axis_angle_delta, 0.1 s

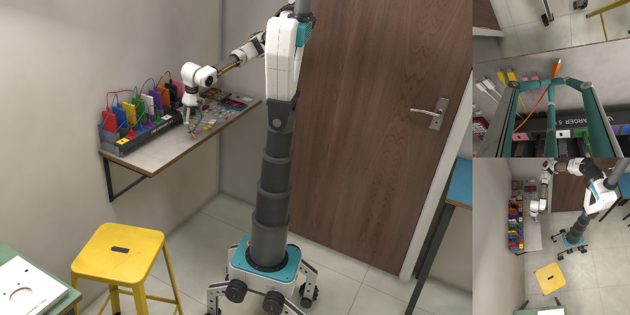R 471 -197 853, 8 -6 -99, 77 64 3, 3, tips 0 -7 200, 6 5 200, -7 4 200. Base. Camera -279 1321 1737, 27 -81 -52, -94 -34 4

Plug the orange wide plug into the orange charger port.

position: -4.4 0.3 0.3; rotation: -0.17 -0.14 0.98 21.5; gripper: 0.0; thumb: 0.0 1.0 -0.3; index: -1.0 -0.7 -0.4; middle: 1.1 -0.6 -0.4
base: 0.0 0.0 0.0
